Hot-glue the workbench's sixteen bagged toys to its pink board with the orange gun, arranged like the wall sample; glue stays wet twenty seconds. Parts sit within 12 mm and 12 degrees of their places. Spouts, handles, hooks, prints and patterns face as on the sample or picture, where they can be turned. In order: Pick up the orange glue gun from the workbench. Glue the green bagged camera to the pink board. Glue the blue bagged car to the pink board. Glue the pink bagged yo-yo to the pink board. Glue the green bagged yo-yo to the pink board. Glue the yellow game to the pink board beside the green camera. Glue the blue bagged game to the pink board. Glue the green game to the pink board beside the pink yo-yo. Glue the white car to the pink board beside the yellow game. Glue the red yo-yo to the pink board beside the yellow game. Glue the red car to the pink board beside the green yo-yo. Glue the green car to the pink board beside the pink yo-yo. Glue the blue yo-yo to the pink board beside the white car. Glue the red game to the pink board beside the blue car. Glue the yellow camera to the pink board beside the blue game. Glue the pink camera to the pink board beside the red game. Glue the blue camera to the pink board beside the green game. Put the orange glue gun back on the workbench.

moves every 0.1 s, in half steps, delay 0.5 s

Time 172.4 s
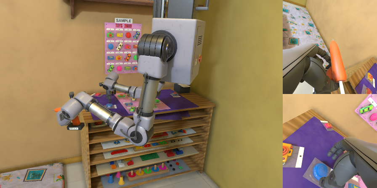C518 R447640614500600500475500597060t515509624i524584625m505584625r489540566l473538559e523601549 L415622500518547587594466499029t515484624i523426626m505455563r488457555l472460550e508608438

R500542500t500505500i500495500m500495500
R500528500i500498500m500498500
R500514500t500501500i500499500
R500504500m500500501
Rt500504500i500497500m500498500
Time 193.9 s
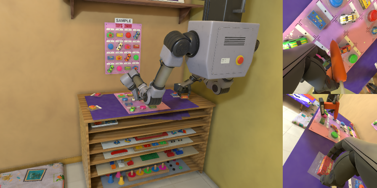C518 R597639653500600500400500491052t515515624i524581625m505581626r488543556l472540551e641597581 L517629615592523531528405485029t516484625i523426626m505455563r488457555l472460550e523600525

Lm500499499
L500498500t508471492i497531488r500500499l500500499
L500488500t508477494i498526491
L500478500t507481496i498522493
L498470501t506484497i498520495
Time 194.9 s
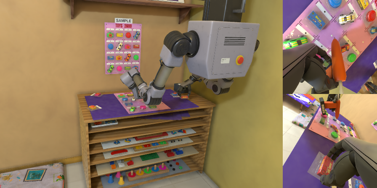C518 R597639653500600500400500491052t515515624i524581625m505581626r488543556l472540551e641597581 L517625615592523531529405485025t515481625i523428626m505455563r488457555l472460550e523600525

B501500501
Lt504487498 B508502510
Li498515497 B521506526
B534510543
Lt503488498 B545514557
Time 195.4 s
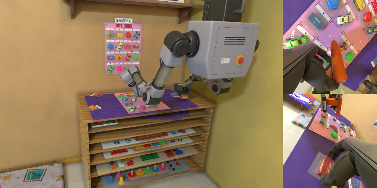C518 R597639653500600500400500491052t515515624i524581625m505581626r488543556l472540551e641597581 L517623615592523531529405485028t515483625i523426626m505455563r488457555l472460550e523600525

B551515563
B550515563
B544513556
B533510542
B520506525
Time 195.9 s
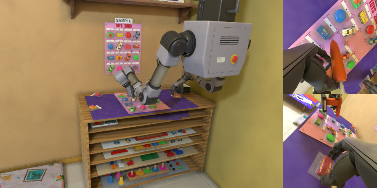C518 R572639662500600500402500480052t515515624i524581625m505581626r488543556l472540551e623597596 L497623615588523541530405488028t516483625i523426626m505455563r488457555l472460550e512600526

hold
hold
hold
hold
hold
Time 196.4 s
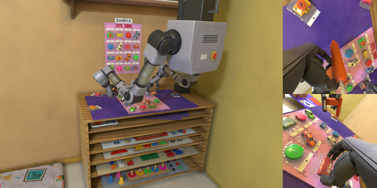C518 R529639671500600500407500462052t515515624i524581625m505581626r488543556l472540551e592597614 L463623610579523556532405494028t516483625i523426626m505455563r488457555l472460550e495600526

hold
hold
R504510500
R505522501
R505540501
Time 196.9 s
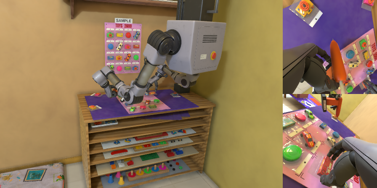C518 R530639670500600500407500463052t515515624i524581625m505581626r488543556l472540551e592597614 L464623610579523556532405494028t516483625i523426626m505455563r488457555l472460550e496600526

R503552501
R499544498500502500500
R499528498t500509499i500494499m500497499 Lt502488499
R500514500t500503500i500498500m500499500
Rt500501500i500501500m500501500
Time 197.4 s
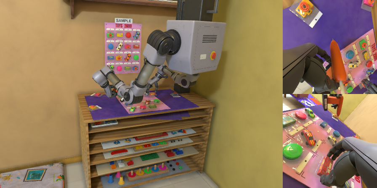C518 R531644671500600500407500463052t515515624i524581625m505581626r488543556l472540551e593598614 L464623610579523556532405494028t516483625i523426626m505455563r488457555l472460550e496600526

Rt500499500
Ri500501500m500501500
Rt500499500i500501500m500501500
Rt500497500i500503500m500503500
Rt500496500i500504500m500505500
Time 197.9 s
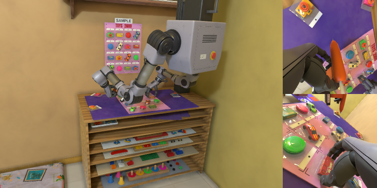C518 R531650671500600500407500463053t515514625i524582625m505582626r488543556l472540551e593598613 L464623610579523556532405494029t515484625i523426626m505455563r488457555l472460550e496600526

Rt500497500i500502500
Rm500504501
Rm500501500r500499501l500500501
Rt500499500m500498500r500499503l500499503
Rr500499505l500499504
Rm500498500r500499505l500499504
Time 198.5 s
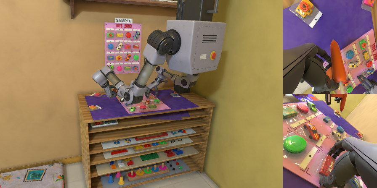C518 R531651670500600500407500463062t515509624i524586625m505587625r488543556l472540551e593598613 L464623610579523556532405494029t515484625i523426626m505455563r488457555l472460550e496600526

Rr500499505l500499504
R498496501r500499504l500499503 L500498500501500502500
R500480500 L500498500505500509500
R499460498t500501500i500498500m500498500r500499503l500499502 L501498497510502517500
R493454488499504498500t500504500i500496500m500495500 L503496493521504532500
R480456475499510498500i500498500m500498499r500500501 L504494491530506545500
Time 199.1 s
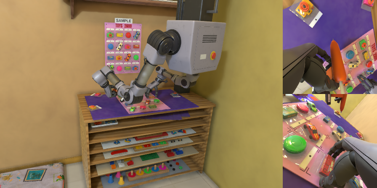C518 R531651670500600500407500463063t515509625i524586625m505586626r488541561l473539556e593598613 L464623610579523556532405494029t515484625i523426626m505455563r488457555l472460550e496600526

R457476444500522500500t500501500i500499500m500499500 L504494488534506552500
R441492421500530500500i500499500m500499500 L504494488536504555500
R448500429498528501500t500504500i500497500m500497500l500500499 L503496486535504554500
R461500451500520500500t500501500i500499500m500499500l500501500 L505496490533504550500
R480500479500510500500t500503500i500498500m500498500l500501500 L505496497525504538500
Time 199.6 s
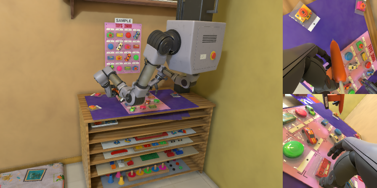C518 R530642669500600500406500466057t515511625i524583625m505583626r489540566l473538559e592599611 L464623609576530558548414482029t515484625i523426626m505455563r488457555l472460550e502604521

Rt500499500i500501500m500501500l500500501 L503498498514502524500
R500500500500500500500 L501498497507500512500
R500500500i500501500m500501500
hold
L498500501
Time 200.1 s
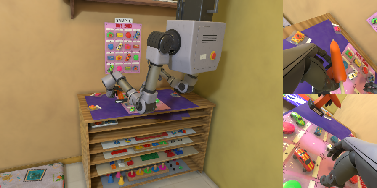C518 R518640653500600500401500486053t515513625i524581625m505581625r489540566l473538559e583602593 L465622606560545566579456458029t515484625i523426626m505455563r488457555l472460550e517608510

hold
B502501506
B507503518
B512505531
B518507544
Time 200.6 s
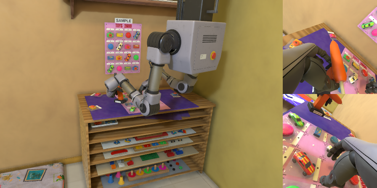C518 R517640653500600500401500487054t515513625i524582625m505581625r489540566l473538560e583602593 L465622606556547568583465456029t515484625i523426626m505455563r488457555l472460550e519608508

B522509554
B525510562
B526512568
B528513573
B529513576
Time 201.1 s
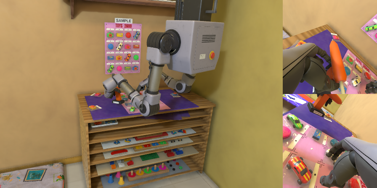C518 R507640651500600500402500480054t515513625i524582625m505581625r489540566l473538560e574602595 L457622600552546572585465461029t515484625i523426626m505455563r488457555l472460550e516608506

B530513576
B529513574
Lt503486498 B527512569
R502500499 B524510562
B521509552
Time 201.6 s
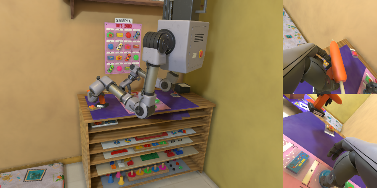C518 R465640636500600500410500457054t515513625i524582625m505581625r489540566l473538560e543602599 L429622575532547582592465484029t515484625i523426626m505455563r488457555l472460550e510608497

B516507541
B512505529
B507502517
hold
hold
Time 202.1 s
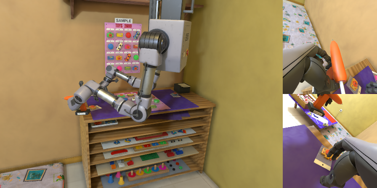C518 R427640609500600500424500435054t515513625i524582625m505581625r489540566l473538560e513602594 L408622541510547588593465508029t515484625i523426626m505455563r488457555l472460550e507608488

hold
hold
hold
hold
hold
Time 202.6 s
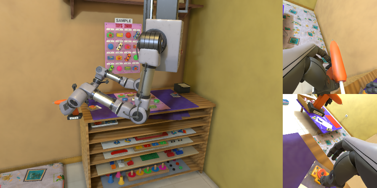C518 R417640600500600500429500429054t515513625i524582625m505581625r489540566l473538560e507602592 L404622531503546588592465515029t515484625i523426626m505455563r488457555l472460550e506608486

R504510507500502500500
R507522515500504500500
R506540513
R501550506t500502500i500498500m500498500
R501544502t500505500i500495500m500495500
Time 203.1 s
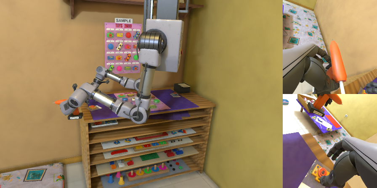C518 R418640601500600500429500429054t515513625i524582625m505581625r489540566l473538560e507602592 L404622531504547588592465515029t515484625i523426626m505455563r488457555l472460550e506608486

R500530500t500502500i500499500m500499500
R500514500t500506500i500497500m500497500r500500499l500500499
Rt500502500r500500501
Rt500503500r500499500
Rt500508499i500496500m500496500r500500498l500500498
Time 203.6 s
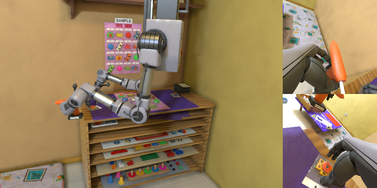C518 R419649603501600500428500431052t515513625i524580625m505580625r489540566l473538560e509603595 L404622531503547588592465515029t515484625i523426626m505455563r488457555l472460550e506608486

Rt500512498i500494499m500494499r500500497l500500497
Rt501512498i500494499m500494499r500500497
Rt501510498i500494499m500494498r500500497l500500498
Rm500494499r500500497l500500498
Rr500500497l500500498
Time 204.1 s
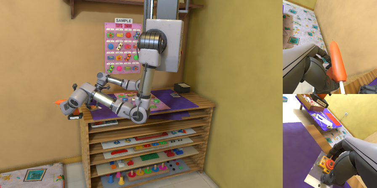C518 R419652603500600500428500431045t515517625i523577625m505576625r489540566l473538559e509603595 L404622531503547588592465515029t515484625i523426626m505455563r488457555l472460550e506608486

Rt501510498r500501497l500500498
R500490500
R500470500r500501498l500501498
R505452501500498500500
R515444505500494500500r500501498l500501498
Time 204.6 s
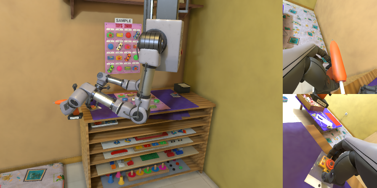C518 R419652603500600500428500431037t515522624i523573625m505573625r489540561l473538555e509603595 L404622531503547588592465515029t515484625i523426626m505455563r488457555l472460550e506608486

R539456514500484500500
R574478526500470500500
R602494537500458500500r500501499l500501499
R616500542499454498500
R619500543499452498500
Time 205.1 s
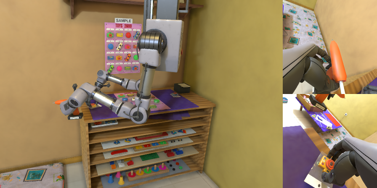C518 R420644603500600500429500430037t515522624i523573625m505573625r488541557l473539552e510604595 L404622531503547588592465515029t515484625i523426626m505455563r488457555l472460550e506608486

R622500543499450498500
R622500543499450498500
R620500544499450498500
R619498543499450498500
R625498544499450498500
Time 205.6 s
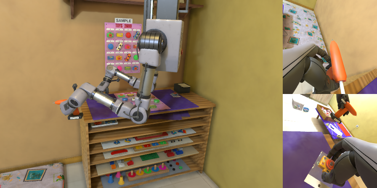C518 R443640611500600500455500411037t515522624i523573625m505573625r488543555l472540551e528607611 L404622531504546588592465515029t515484625i523426626m505455563r488457555l472460550e506608486

R619500543499452498500
R616500542499452498500
R599498536499460498500
R575498527499470498500
R542500515499482498500
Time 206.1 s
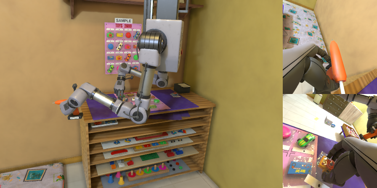C518 R476639622499600501501501400037t515522624i523573625m505573625r488543555l472540550e554597637 L404622531504546588592465515029t515484625i523426626m505455563r488457555l472460550e506608486

R516500504
hold
hold
hold
R498510504
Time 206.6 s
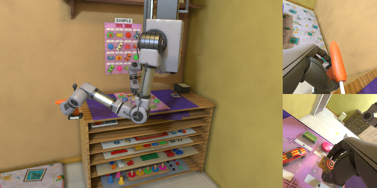C518 R502639631500600501536501407037t515522624i523573625m505573625r488543555l472540550e569578656 L404622531504546588592465515029t515484625i523426626m505455563r488457555l472460550e506608486

R498524504
R498540501
R500550500
R500542500
R498528501t501508499i500496500m500496499
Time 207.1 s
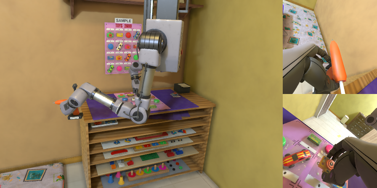C518 R503640632500600500537500407037t515522624i523573625m505573625r488543555l472540550e569578655 L404622531503547588592465515029t515484625i523426626m505455563r488457555l472460550e506608486

R499514503t500503500i500499500m500499500
Rt500499500i500501500m500501500
hold
Rt500499500i500501500m500501500
Rt500499500i500501500m500501500
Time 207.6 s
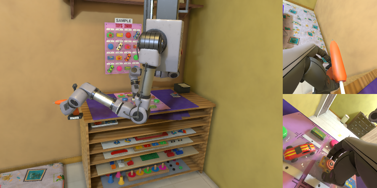C518 R503650632500600500537500407037t515522624i523573625m505573625r488543555l472540550e568588645 L404622531503547588592465515029t515484625i523426626m505455563r488457555l472460550e506608486

Rt500497500i500503500m500504500
Rt500495500i500505500m500505500
Rt500495500m500505500
Ri500504500
Rt500499500i500501500m500502500
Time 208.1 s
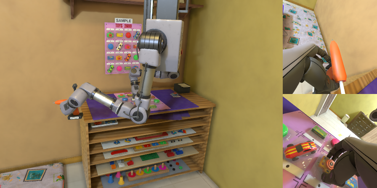C518 R503651632500600500537500407040t515520624i523575625m505574625r488543555l472540550e568588644 L404622531503547588592465515029t515484625i523426626m505455563r488457555l472460550e506608486

Rt500501500
Ri500499500
hold
Rt500501500i500499500m500500501
R499498498i500499500
R499478498i500499500m500499501
R498460501t500498500i500501500m500501500r500499502l500499502
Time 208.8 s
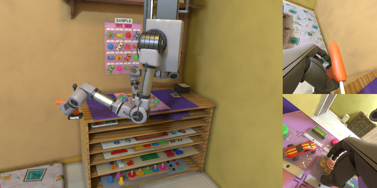C518 R503651632500600500537500407049t515516624i523580625m505580625r488543555l472540550e568588644 L404622531503547588592465515029t515484625i523426626m505455563r488457555l472460550e506608486

R487452510500508500500t500497500i500502500r500499505l500499504
R468458517498522501500t500497500r500499505l501498505
R434474530498544501500r500499505l500498505
R407492544498564501500r500499505l500499505
R393500551500574500500t500499500r500499505
R390500554500576500500r500499503
R386500555501578502500
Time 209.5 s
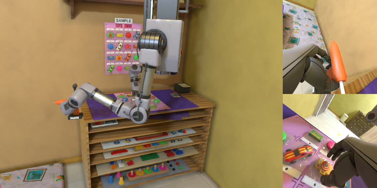C518 R500641634500600500530500405052t515514624i524581625m505581626r488542560l473538554e568580655 L404622531504546588592465515029t515484625i523426626m505455563r488457555l472460550e506608486

R386500555501578502500
R386500555501578502500
R386500555501578502500
R386500555501580502500
R388502554501578502500
